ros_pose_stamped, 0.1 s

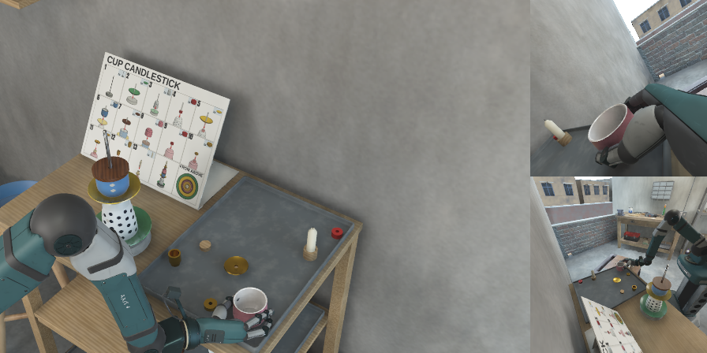R 658 21 50, 78 58 -26, 60 -80 0, 67, tips 15 6 125, 21 91 128, 3 85 125. Base. Camera 332 -766 1121, 31 70 -64, 92 -38 3
pose: {position: {x: 0.6582, y: 0.0211, z: 0.0497}, orientation: {x: -0.754, y: -0.249, z: -0.578, w: 0.191}}
gripper: {position: 0.0669}
thumb: {thumb_x: 0.0147, thumb_y: 0.0062, thumb_z: 0.1248}
index: {index_x: 0.0206, index_y: 0.0909, index_z: 0.1281}
middle: {middle_x: 0.0035, middle_y: 0.0854, middle_z: 0.1250}
base: {forward: 0.0000, left: 0.0000, turn_left: 0.000}

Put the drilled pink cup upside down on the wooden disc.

pose: {position: {x: 0.6573, y: 0.0212, z: 0.0855}, orientation: {x: -0.755, y: -0.251, z: -0.576, w: 0.188}}
gripper: {position: 0.0521}
thumb: {thumb_x: 0.0171, thumb_y: 0.0420, thumb_z: 0.1186}
index: {index_x: 0.0200, index_y: 0.0791, index_z: 0.1290}
middle: {middle_x: 0.0038, middle_y: 0.0721, middle_z: 0.1229}
